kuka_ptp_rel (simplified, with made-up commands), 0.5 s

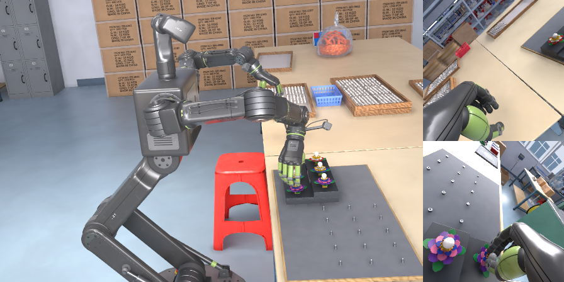R joints 100 12 -117 87 -82 103 -6, 454 -128 73, 0 0 -100, -24 -97 0, 10, tips 15 36 124, 21 59 125, 4 61 125, -13 56 122, -28 58 109. L joints 79 102 -67 132 82 -65 31, 356 384 201, -1 0 -100, -100 5 1, 25, tips 15 -27 125, 21 -66 125, 4 -67 125, -13 -67 122, -28 -69 109. Torso joints 346. Base. Camera 447 -1673 815, -16 92 -35, 99 14 -9

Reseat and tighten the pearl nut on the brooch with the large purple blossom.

R: PTP_REL {A1 -5.08, A2 3.17, A3 3.85, A4 -17.70, A5 23.09, A6 -0.13, A7 36.32}
R: GRIP(0.0)
R: SET_thumb({thumb_x 0.8, thumb_y 2.8, thumb_z -0.1})
R: SET_middle({middle_x -0.1, middle_y -1.0, middle_z -0.5})
L: PTP_REL {A1 -0.08, A2 0.09, A3 -0.17, A4 0.05, A5 -0.13, A6 0.24, A7 0.01}
L: GRIP(24.6)
SET_torso({t1 1.0})
